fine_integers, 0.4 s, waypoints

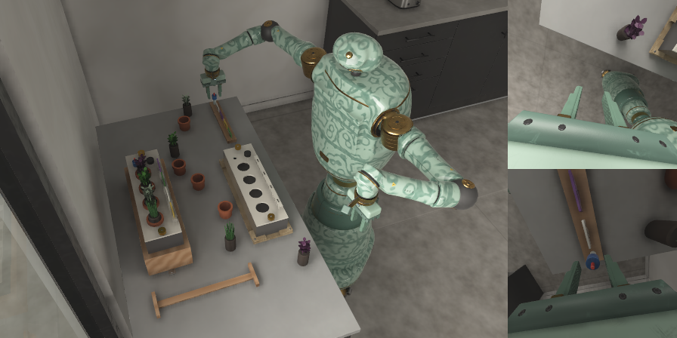R 339 -630 72, -1 -1 -100, 98 -18 -1, 44. L 330 408 242, -1 1 -100, -5 -100 0, 38. Base. Camera 1076 1020 1438, -35 -60 -72, -87 50 0
33926,-62953,7225,-24170,-20056,171,4372,33002,40809,24205,-31357,787,132,3768,0,0,0

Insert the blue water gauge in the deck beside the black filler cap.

33928,-62930,7224,-24254,-20040,-19,372,33046,40758,24218,-31323,921,217,3768,-3,-6,-8
